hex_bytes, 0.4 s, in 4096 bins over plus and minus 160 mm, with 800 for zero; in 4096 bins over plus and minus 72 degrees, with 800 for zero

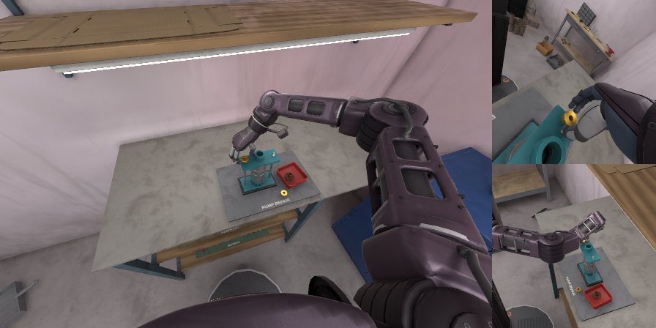R -7 432 365, 0 100 0, -91 0 -41, 32, tips 13 17 105, 20 61 106, 5 61 105, -8 33 55, -18 32 50. Base. Head -7 52. Camera 1525, 0 78 62, 100 0 0

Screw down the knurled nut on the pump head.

8018027FE7FD7F67F6A457FF81F8007FE7D38058007DF7FD800800800800800800800800800800800
